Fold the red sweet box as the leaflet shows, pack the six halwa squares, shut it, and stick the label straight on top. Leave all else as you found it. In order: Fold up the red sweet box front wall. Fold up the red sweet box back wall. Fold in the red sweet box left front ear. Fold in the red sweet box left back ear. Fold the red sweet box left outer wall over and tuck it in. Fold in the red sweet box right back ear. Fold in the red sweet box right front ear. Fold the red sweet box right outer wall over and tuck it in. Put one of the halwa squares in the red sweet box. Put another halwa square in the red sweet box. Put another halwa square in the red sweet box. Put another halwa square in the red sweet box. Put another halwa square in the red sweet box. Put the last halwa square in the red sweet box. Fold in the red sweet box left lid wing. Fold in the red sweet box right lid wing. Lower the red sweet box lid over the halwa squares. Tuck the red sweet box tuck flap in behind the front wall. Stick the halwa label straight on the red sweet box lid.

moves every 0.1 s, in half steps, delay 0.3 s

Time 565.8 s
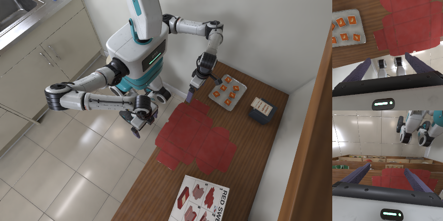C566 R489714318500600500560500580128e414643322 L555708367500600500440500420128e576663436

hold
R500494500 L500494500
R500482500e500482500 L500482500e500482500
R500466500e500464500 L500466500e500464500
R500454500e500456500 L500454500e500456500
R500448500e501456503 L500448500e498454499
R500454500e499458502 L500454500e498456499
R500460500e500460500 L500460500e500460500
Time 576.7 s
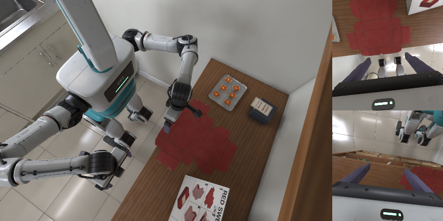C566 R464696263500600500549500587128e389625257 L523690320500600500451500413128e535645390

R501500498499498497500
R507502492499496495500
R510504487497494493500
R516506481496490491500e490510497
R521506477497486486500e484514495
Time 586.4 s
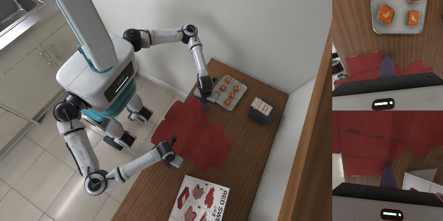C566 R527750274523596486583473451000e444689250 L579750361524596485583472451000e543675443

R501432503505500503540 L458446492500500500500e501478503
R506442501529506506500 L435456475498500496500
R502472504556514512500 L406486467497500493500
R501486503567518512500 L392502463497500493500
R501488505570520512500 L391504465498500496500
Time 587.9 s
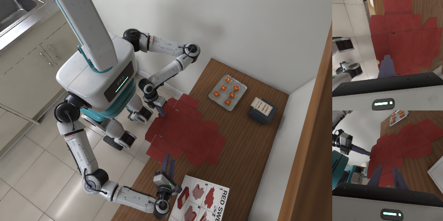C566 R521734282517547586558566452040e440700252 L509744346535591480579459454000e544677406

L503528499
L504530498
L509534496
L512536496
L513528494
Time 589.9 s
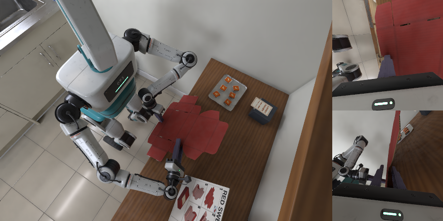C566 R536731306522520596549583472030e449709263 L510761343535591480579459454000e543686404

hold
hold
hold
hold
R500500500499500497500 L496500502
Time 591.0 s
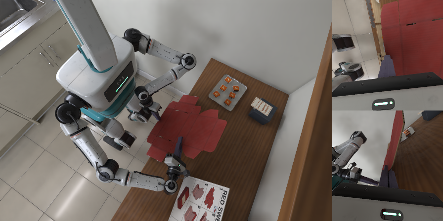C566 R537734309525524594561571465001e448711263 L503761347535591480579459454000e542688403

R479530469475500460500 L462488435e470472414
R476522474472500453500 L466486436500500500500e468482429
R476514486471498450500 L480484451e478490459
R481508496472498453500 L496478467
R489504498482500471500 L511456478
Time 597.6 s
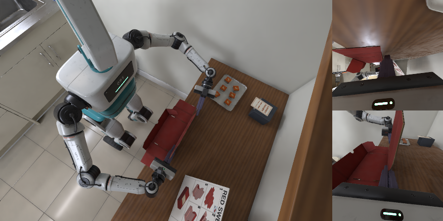C566 R529743299545534582586506450001e425717257 L562744346472550418595500469000e530703456

L429498462
L456500429
L484500418
L497500442
L501500487
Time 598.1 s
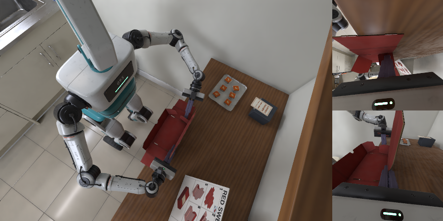C566 R529743299545534583587505451001e425717257 L544744340474550418595499470000e527703462

L500500542
L502498583
L512498600
L519498600499500502540
L508496603499502502540
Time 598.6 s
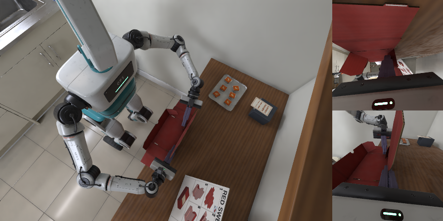C566 R529743298546534582586505450001e425717257 L542744332473550418595500469000e529705456

L490496606501502498540
L480500607505508491540
L480504607509518485540
L480512607517530475528
L480516600520536470500
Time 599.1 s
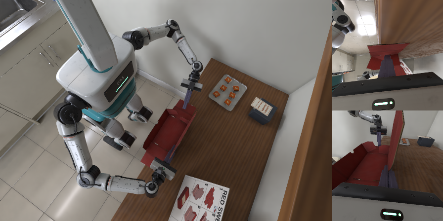C566 R529743298545534582586505450001e425717257 L543743361474550418595499469006e519693476

L487512560514524480500
L495504520
L501502503
hold
L501508498
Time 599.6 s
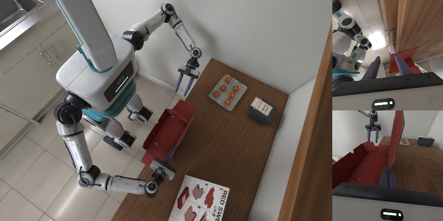C566 R529743298545534582586505450001e425717257 L538746386469566431585486448056e512677485

L499546497
L495582492
L482566471
L472526453
L476482458501500498500
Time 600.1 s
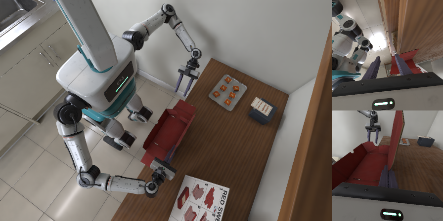C566 R529743298545534582586505450001e425717257 L538750386468566432584486448056e513679485

L481458465
L468486444e514516485
L456520422e521546468
L461506437
L467482457
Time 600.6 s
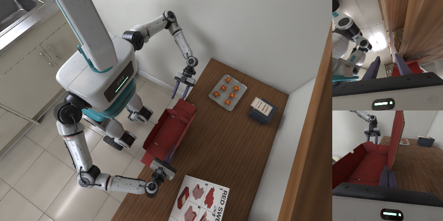C566 R529743298545534582586505450001e425717257 L533754377469566432584486448056e515686482

L470466464502504504500
L468462467504498505500
L453450453504484509500
L444456446507468516500
L464470455508456519500
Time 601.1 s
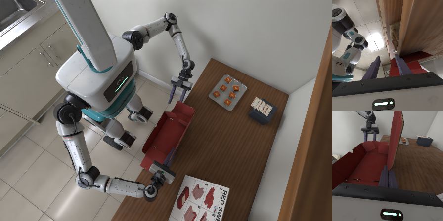C566 R528742294545535582587504451002e425716256 L528751367473567431586485451055e517688480

L484478460504454516500
L510486464500470512500
L531496472
L540500475
L538498476500502493500
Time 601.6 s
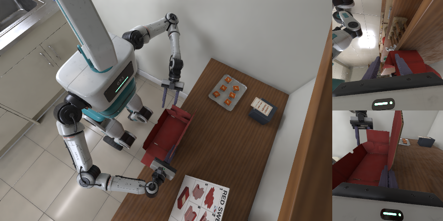C566 R529743299545534583587505450002e425717257 L519740355488569428598498481056e519688478

L525488482491516460500
L511478490484534430500
L499482495482546440500e494474518
L496490495486552466500
L499492495491554476500
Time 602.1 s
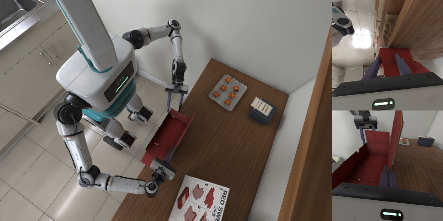C566 R529743298545534582586505450001e425717257 L527738348494567426597487481056e522693473

L490492489516554465500
L487494487544550449500
L488502486555550442500
L488510486557550448500
L494516490556522468500e562480349
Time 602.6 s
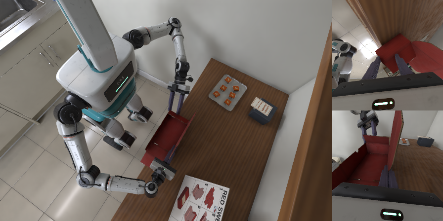C566 R529743298546534582586505450001e425717257 L526735348485567427564451442056e525691471

L500520496549488488500e541470373
L504516498531480495500e520480423
L504510498
hold
hold
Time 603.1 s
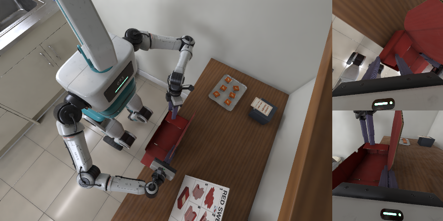C566 R529743298545535582587505450001e425717256 L524737345499596474529475408056e543689434

hold
hold
L503516499509488501500
L506526501520488498500
L509520508523520486500
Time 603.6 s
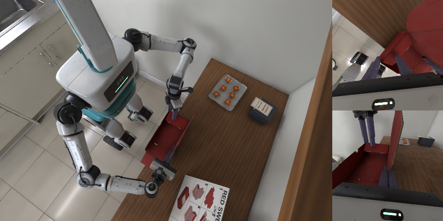C566 R529743298545535582587505450001e425717256 L524738345501598478532479408056e544688430

L512506514519556472480
L515502506512574472500
L517500491509580482472
L522504483508580486500
L526510483508574486500
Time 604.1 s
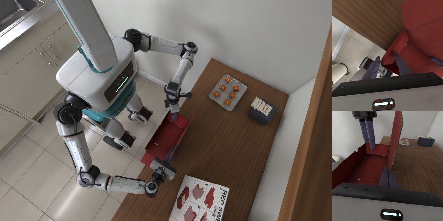C566 R529743298545535582586505450001e425717257 L526741347510599492515491402056e545686422

L525526494506546490500
L519538504502516497479
L509530505500502500500
hold
hold
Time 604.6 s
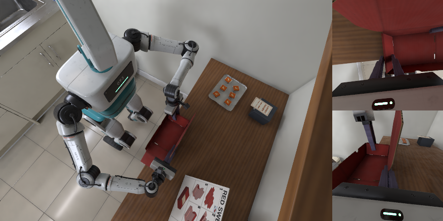C566 R530743299546534582586505450001e425717257 L532743344518598490451500413028e545683421

hold
L502528504
L502536504
L502544504
L502550504
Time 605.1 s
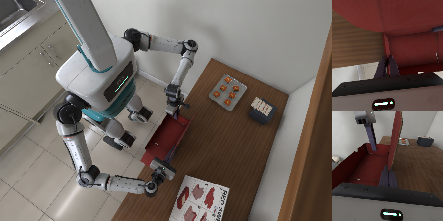C566 R529743299546534582586505449001e425717257 L533744344517598488449498414012e545684423

L500544500
hold
hold
hold
L497508501
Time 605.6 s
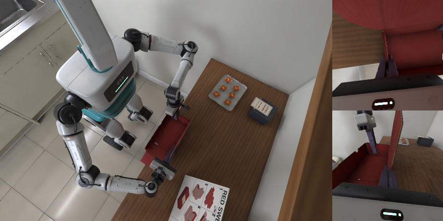C566 R529743298546534582586505449001e424717256 L533749344518598489449500414007e545686423

R500500500500498500521 L497504501
L497502501
hold
hold
hold
hold
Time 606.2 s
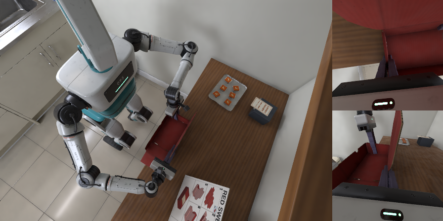C566 R529743298546535582586505450012e425717256 L533750344518598489449500414006e545686423

R498498496
R483486466 L500502500
R465474435
R457468421
R456468422
R456468422
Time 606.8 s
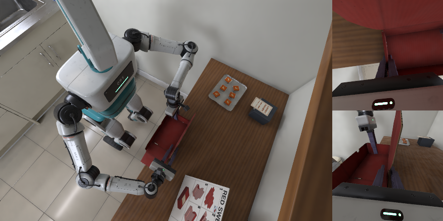C566 R528742296545535582586505450022e424716255 L533750344518598489450500414006e545686423

R461474425500502500478
R487504452491512504500
R513534482481520508500
R524548498479524508500
R525546501480524507500
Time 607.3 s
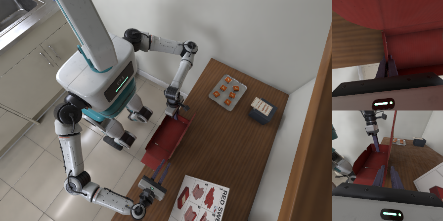C566 R516733274546535582586505449022e416709250 L533750344518598489450500414006e545686423

R528536524488516504500
R522524548
R486508559
R450498561
R461496570
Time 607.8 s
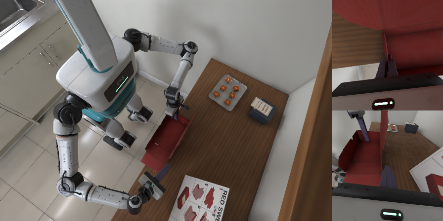C566 R521743274558550565575500433000e410709249 L533750344518598489450500414006e545686423

R498496581
R540500573
R565502555
R547502530
R510500506
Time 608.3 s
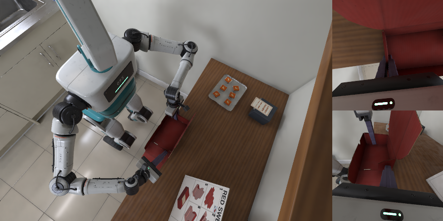C566 R517744292558550564574500433000e402709250 L533750344518598489449500414007e545686423

R464498478
R431496456
R420498438
R422500435500496500500
R421500457500478500500
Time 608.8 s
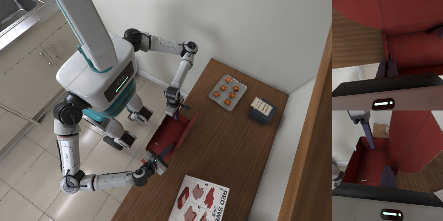C566 R522744298558550565574500433000e408711251 L533750344518598489450500413006e545686423

R416500485500462500500
R414500504500460500500
R413502518500468500500
R418500532500482500500
R431502545502492501500
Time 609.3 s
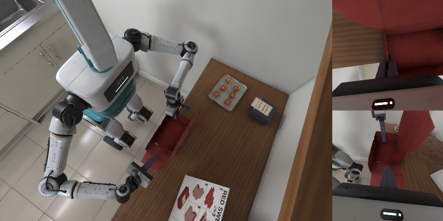C566 R500744286548550572583500444000e393703248 L533750344518598489450500413006e545686423

R477506554
R527508553
R562502521
R580496487
R581494502
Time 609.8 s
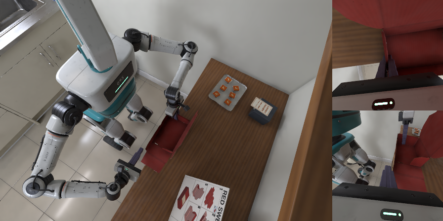C566 R482744296537550578590500457000e384697248 L533750344518598489450500413006e545686423

R571496538
R545500569
R519502581
R504500556
R497500512
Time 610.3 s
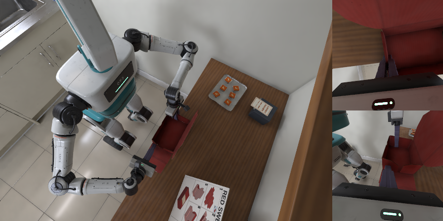C566 R501744301536550579591501458000e402709250 L533750344518598489450500413007e545686423

R497498459
R497498419
R487498401
R472498402500500500540
R449498421500500500540
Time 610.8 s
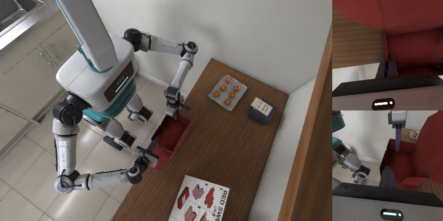C566 R503744309536550579591500458000e404711251 L533750344518598489450500414006e545686423

R430498442497500501540
R420502450489502498540
R420506450480506498540
R420512450472508497540
R426514456465508496520
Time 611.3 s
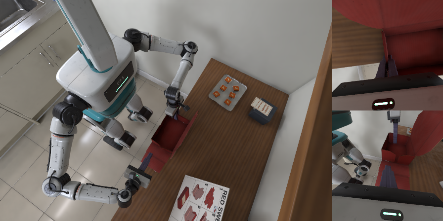C566 R493743286537550578590500457000e394704248 L533750344518598489450500414006e545686423

R454510475476504497500
hold
R499502497499500502500
hold
hold
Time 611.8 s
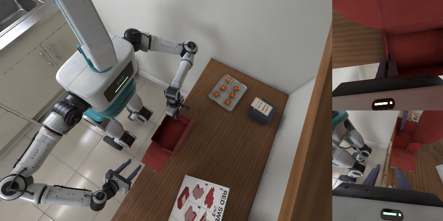C566 R474746274543566561587486453056e375675247 L533750344518598489450500414006e545686423

R502546501
R506586506
R518570529e517562503
R527526549
R525480543
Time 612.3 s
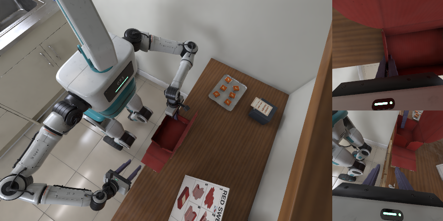C566 R474750274543567561587486454056e376679247 L533750344518598489450500414006e545686423

R519460535
R531486553
R544520578
R533506566
R514486550
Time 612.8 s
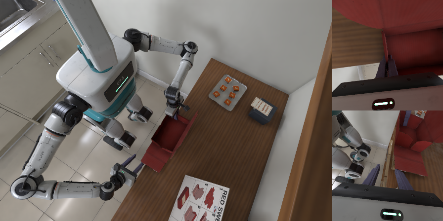C566 R479754284543567561587486453056e379687247 L533750344518598489450500414006e545686423

R510454515500502500500
R512446519499508502500
R527450525502524508500
R541456534506538513500
R542466535511548513500
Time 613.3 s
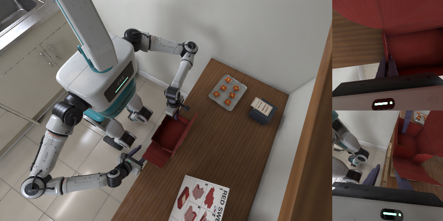C566 R486751296544566561587486452056e383693247 L533750344518598489450500414006e545686423

R537478527513550513500
R536488510509532508500
R537494492499508497500
R525490489473484472500
R512480496448466450500
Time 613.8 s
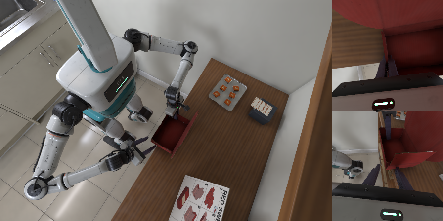C566 R496740304556568547566498424056e387695246 L533750344518598489450500413006e545686423

R504482505457454455500e482470494
R502488508476446470500e499482495
R503492507482442480500e519502495
R503494514461446500500
R505496519433452514500
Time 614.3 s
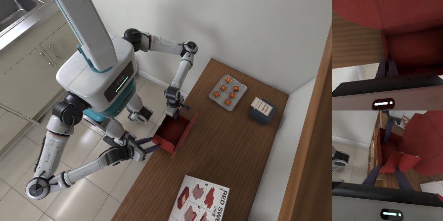C566 R501737303566563541572462442057e387694246 L533750345518598489450500413007e545686423

R507500520423448519500
R506508517427448524500e682500511
R507516509446480533500e663480520
R503520502464514537500e628478528
R503516499483520525500e571492521
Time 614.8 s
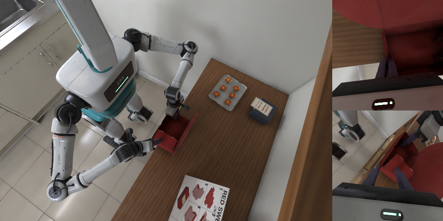C566 R502735306542583536588454505057e411699245 L533750345518598490450500413006e545686423

R502514497
hold
hold
R496512491
R491510483
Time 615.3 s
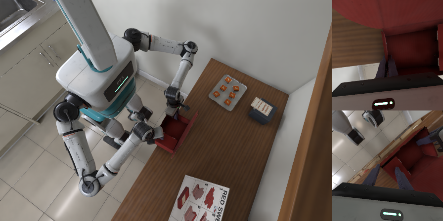C566 R502736307521597510596478518057e439695249 L533750345518598490450500413006e545686423

R487506478
R486502477
R480492474
R472480469
R454470463
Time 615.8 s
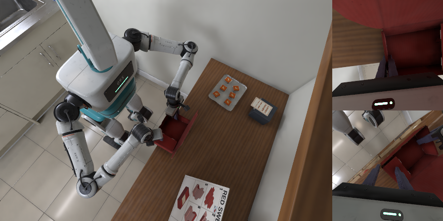C566 R501736305521597511596477518056e436694248 L533750345518598490450500413006e545686423

R443466459501496498500
R463480461506476482500
R493500468512454465500
R517514475514444457500
R528520480513440454500
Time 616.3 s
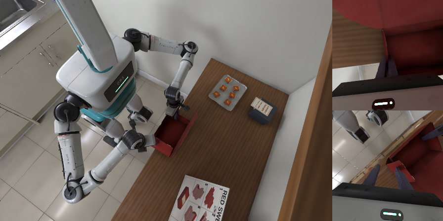C566 R492730296521597511596477519056e423690243 L533750344518598490450500414006e545686423

R533520480513442454500
R534518478513444454500
R529516482512452461500
R516510489506474478500
R505504499501492491500
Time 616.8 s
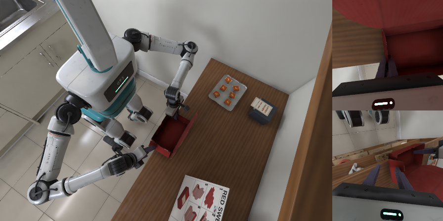C566 R495733289543581540560442554056e394688243 L533750344518598489450500414006e545686423

hold
hold
hold
R500500500
R501500503
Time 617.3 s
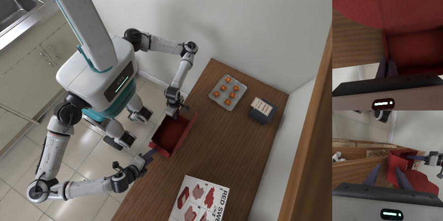C566 R499735287547569554535429561056e393690244 L533750344518598489450500414006e545686423

R511500521
R523500539
R530500548
R529502550499500502492
R528500551
R527500549497500501484
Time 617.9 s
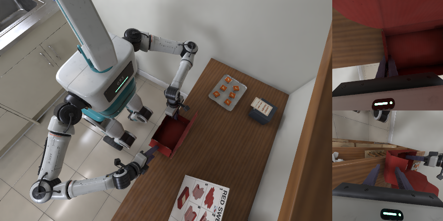C566 R502735291547570554535429561056e396693244 L533750344518598489450500414006e545686423

R517506531485500510500
R506512510470498519493
R502514504462498521500
R501514503460500520494
R500516500457500525500
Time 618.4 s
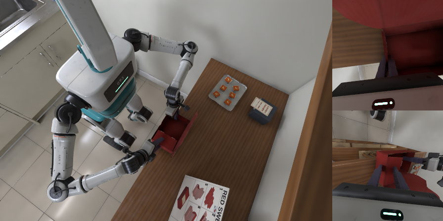C566 R508736303544575550538434565041e409698244 L533750345518598490450500414006e545686423

R498522499456500527500
R498524496471500518500
hold
R498528496497502505500
hold
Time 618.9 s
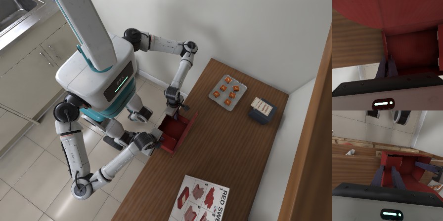C566 R509736303526595516547473584029e435693247 L533750345518598490450500413006e545686423

hold
R493518491
R492508486502500501508
R493506489527500486500
R494504494555500470500
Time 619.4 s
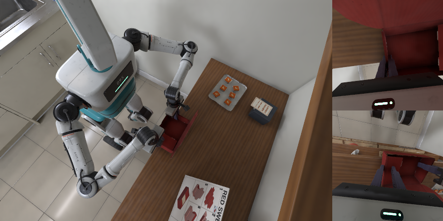C566 R509736303524596512548477585028e438693248 L533750345518598490450500413006e545686423

R493498496569498462500
R497492493565500462500
R500494488540502475500
hold
R501500498
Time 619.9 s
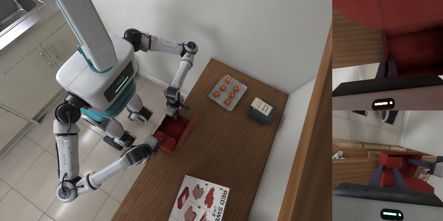C566 R507736302540580545540441570036e412697244 L533750344518598490450500414006e545686423

hold
hold
R501506503478500513500
R503510507457500525500
R505510508451500527500
